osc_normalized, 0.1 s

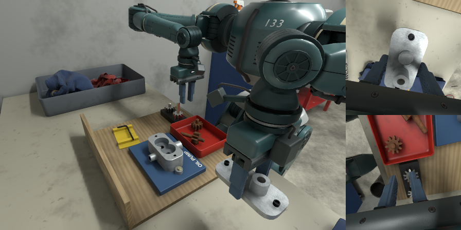R 280 -104 124, 0 0 -100, 100 1 0, 24. L 429 278 164, 0 1 -100, -100 -1 0, 58. Base. Camera 667 398 432, -47 -72 -51, -84 54 1

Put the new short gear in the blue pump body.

[0.029, -0.130, 0.004, 0.000, 0.000, 0.000, 0.56, 0.000, 0.000, 0.000, 0.000, 0.000, 0.000, 0.13, 0.000, 0.000, 0.000]
